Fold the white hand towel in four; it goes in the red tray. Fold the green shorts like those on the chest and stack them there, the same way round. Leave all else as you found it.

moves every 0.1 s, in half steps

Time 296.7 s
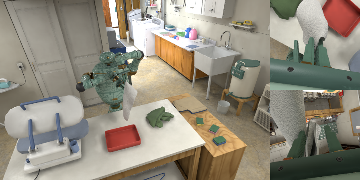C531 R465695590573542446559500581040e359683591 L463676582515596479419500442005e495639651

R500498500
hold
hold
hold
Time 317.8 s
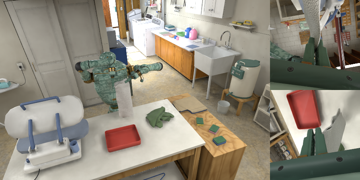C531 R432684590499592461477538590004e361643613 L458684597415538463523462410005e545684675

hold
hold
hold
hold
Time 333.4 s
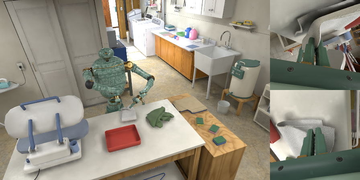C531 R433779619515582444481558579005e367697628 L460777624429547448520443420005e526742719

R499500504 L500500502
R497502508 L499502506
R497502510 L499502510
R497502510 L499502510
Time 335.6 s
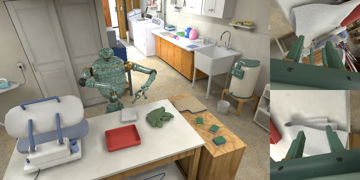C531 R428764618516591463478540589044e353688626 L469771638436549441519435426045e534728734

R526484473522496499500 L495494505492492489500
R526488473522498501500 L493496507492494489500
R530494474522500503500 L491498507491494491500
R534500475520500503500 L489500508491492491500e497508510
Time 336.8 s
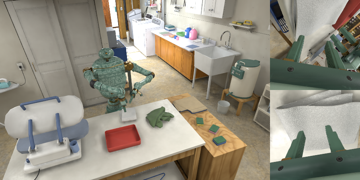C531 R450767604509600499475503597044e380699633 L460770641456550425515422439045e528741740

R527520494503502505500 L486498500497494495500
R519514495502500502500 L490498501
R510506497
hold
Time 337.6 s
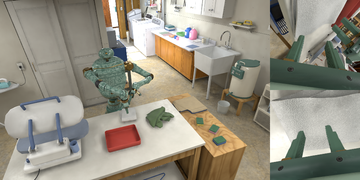C531 R455770603507600501475500597044e389703639 L458770641459550424515421440045e525745740

R498514500
R500522502500500502500
R500528500
R500530500499500504500
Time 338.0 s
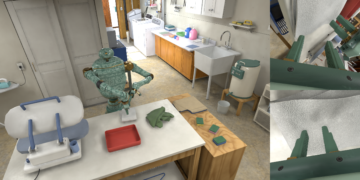C531 R454776603505600501475500597030e391706641 L458770641459550424515421440045e525745740

R498530500
R500524502
R500518500498500502500
R500508500
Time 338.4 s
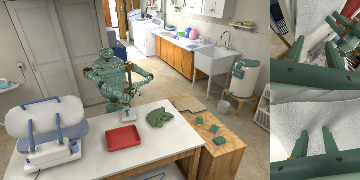C531 R454781603503600501475500597030e395711644 L458770641459550424515421440045e525745740

hold
hold
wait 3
R500502502
R500506500
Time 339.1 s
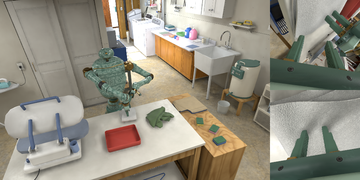C531 R454781603503600500475500597030e395711644 L458770641459550424515421440045e525745740

R500508500
R500508502
R500506502
R500506500
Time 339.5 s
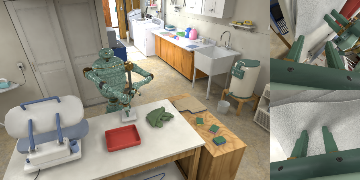C531 R455782603503600500475500597030e396712645 L458770641459550424515421440045e525745740

hold
hold
hold
B496500500
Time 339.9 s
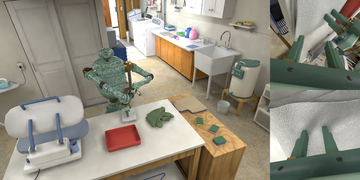C531 R455783603503600500475500597030e397713646 L458770641459550424515421440045e525745740

B485500500
B474500500
B472500500
B481500500
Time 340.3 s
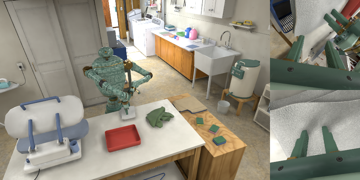C531 R452782613503600500475501597030e395713655 L455769651459550423515421441045e523745748

hold
hold
R498502498
hold
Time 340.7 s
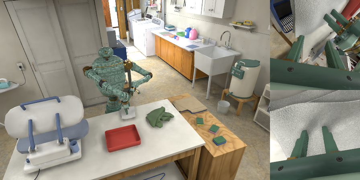C531 R452782613503600500476500597030e394712656 L456770651459550424515421440045e522745750

hold
hold
hold
hold
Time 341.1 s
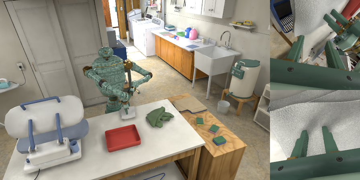C531 R452783613503600500476500597030e394712656 L456770651459550424515421440045e522745750

R500500500
R500500500 L500500500500500500505
L497506504498496498500
L495512507499492494500
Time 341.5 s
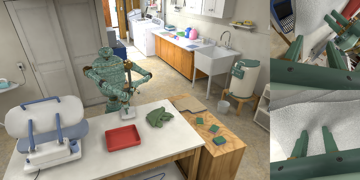C531 R452782613503600501476500597030e394712656 L455770651460550423515421441050e521746751

L495516509497490490500
L495522509496486487500e450550527
L493526509496482487500e428562536
L493526507496482487500e422560535
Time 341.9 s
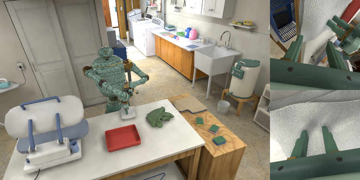C531 R452782613503600501476500597030e394712656 L454775654474551418514418445050e511755756

L493526503496480485500e415556532
L494528499498480486500e407554529
L494528497498480486500
L495528495498480488500
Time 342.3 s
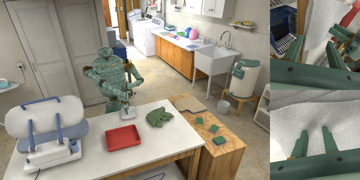C531 R452782613503600500476500597030e394712656 L453782654491551415513416448050e493766762

L495526489496482487500
L496524483497484490500
L499518478497486492500
L502514474499488494500
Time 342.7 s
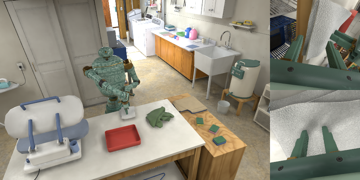C531 R452782613503600500476500597030e394712656 L452786650505550413512414451050e481771762

L502510472
L504506472500498498500
L505502477
L504500484
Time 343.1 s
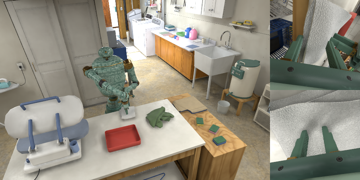C531 R452782613503600500476500597030e394712656 L453788645507550414512414451050e477773757

L501500492
hold
L500498500
L500498500
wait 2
L501500496
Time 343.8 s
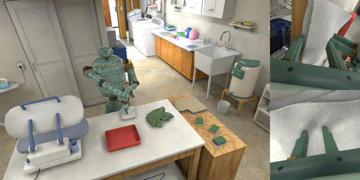C531 R452782613503600500476500597030e394712656 L453788644507550414512414451050e477773756

L501502494e505500493
L501504492e507500491
L503504494
hold
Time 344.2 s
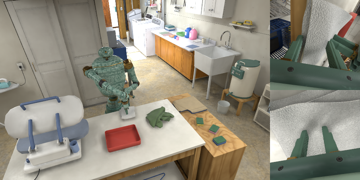C531 R452782613503600500476500597030e394712656 L454789642507550414512414451050e478773754

L500500500
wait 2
L500498500500500500460
L500498500500500500460
L500500500500500500460
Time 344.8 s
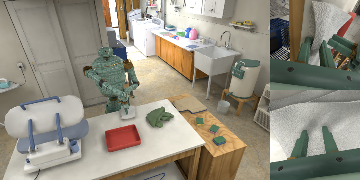C531 R452782614503600500476500597030e394712656 L454787642507549413512413452018e478773754

L500506502500500500490
L500510500502500500491
L500508500504500501491
L500508500504500501491
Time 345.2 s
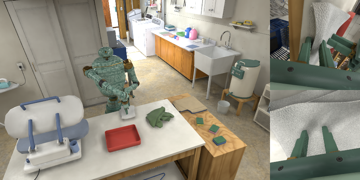C531 R452782614503600500475500597030e394712656 L454787642507548413511413453017e478773754

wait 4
L500504502
L500500502
L500496502504498503500
L499490504504498503500
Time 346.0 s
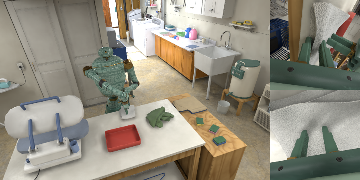C531 R452782614503600501476500597030e394712656 L454787642507549413512413452017e478774754

L499488504
L497490504502500502500
hold
L500498502
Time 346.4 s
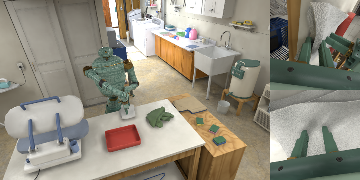C531 R452782614503600501475500597030e394712656 L453785642507550414513414451017e477774754

hold
hold
hold
hold
R498496500 L500498502
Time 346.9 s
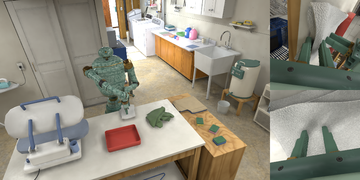C531 R452782614503600501475500597030e394712656 L454785642507550414513414451017e477774754

R498492500 L500496502
R496484497 L500494500500500498500
R496480499 L498492500
R496478499 L496490497498500498500
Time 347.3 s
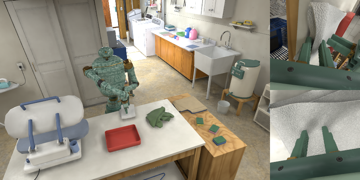C531 R451779613503600500475500597030e391710653 L453784642507550414512414451017e477774754

R496478499 L496490497496500497500
R496478497 L493490493494498497500
R496480497 L487490490494498497500
R496482497 L486490488492498497500e485504490
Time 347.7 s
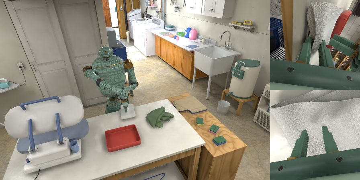C531 R451775613503600500475500597030e389706651 L452781641509547412511412454017e474775753

R496486497 L486490488492496497500e487504490
R498488498 L486494488
R496488497 L484496486498498500500
R496490497 L486498484498500500500
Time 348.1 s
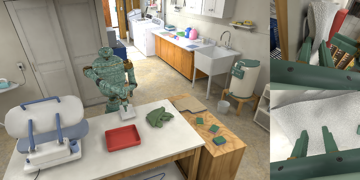C531 R450772612503600500475500597030e388705650 L448780637512544411510410457017e471775750

R496492497 L490500482
L493500481
L495500481
R500498502 L496502483
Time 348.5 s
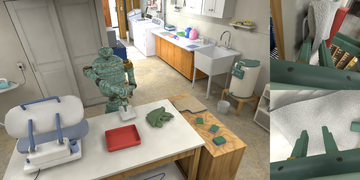C531 R450772612503600501475500597030e388704650 L447781633511544411510410457017e469776746

L498500488
hold
L500500500
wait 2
R498498500 L498496500
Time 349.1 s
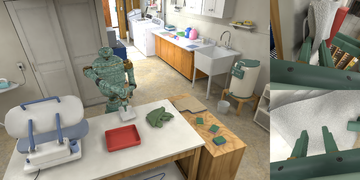C531 R450771612503600501475500597030e388704650 L447781632511544411510410457017e468776745

R496496497 L494494497
R494496497 L491490495
R493496495 L489486492
R491496493 L488488488
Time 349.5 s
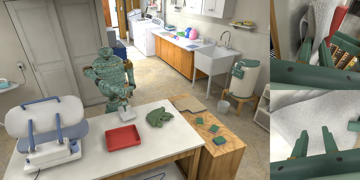C531 R449771611503600500475500597030e387703649 L445779631511544411510410457017e467776743

R489498490 L488492486e492500483
R488500488502500500500 L488496486e494500483
R488500486504500501500 L490500488e494500485
R490502486506500503500 L492502487
